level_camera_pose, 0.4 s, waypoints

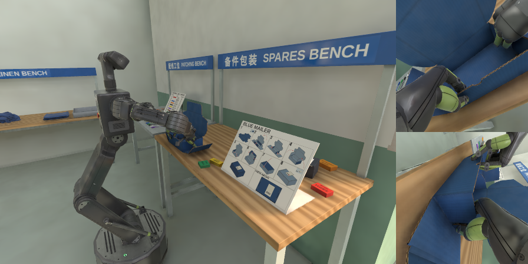R -38 514 1264, 49 81 33, -51 -5 86, 0, tips 15 41 124, 25 52 124, 7 53 124, -10 43 56, -22 42 50. L -206 482 1373, 6 100 4, -85 7 -52, 0, tips 14 -36 124, 23 -49 125, 7 -50 124, -10 -43 56, -22 -41 51. Base. Camera 543, -1 31 95, 100 3 0
R490629566549581533449495586000t500500500i500500500m500500500r500500500l500500500 L449621593506600504415507448000t500500500i500500500m500500500r500500500l500500500 B500500500

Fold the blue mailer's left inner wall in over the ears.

R491630566549581533450495586001t510535481i495487494m497484491r500499500l501499501 L449621594506600504415507448036t501519499i500479500m500481501r500501504l500502505
